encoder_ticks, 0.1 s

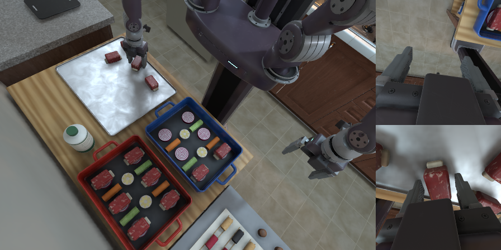R joints 29 20 79 78 -1 4 -57, 283 -314 27, -1 0 -100, 48 -87 0, 60. L joints 59 17 17 123 0 23 -58, 216 445 231, 0 0 -100, 1 -100 0, 94. Torso joints 864. Base. Camera 638 256 774, -38 -21 -90, -72 67 15
2381,2274,2943,2937,2036,2090,1397,60,2716,2239,2242,3452,2045,2308,1391,94,864,0,0,2048

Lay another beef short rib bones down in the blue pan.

2382,2274,2943,2937,2033,2089,1399,60,2715,2239,2243,3452,2045,2307,1391,94,864,0,0,2048
